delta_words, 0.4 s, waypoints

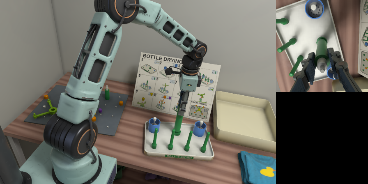R 221 580 727, 0 100 0, 9 0 100, 28. Base. Camera 747, 3 57 82, 100 -5 0

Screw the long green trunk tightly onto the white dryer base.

R right 1 away 1 tipnear 1 cw 52 close 28 B500500500
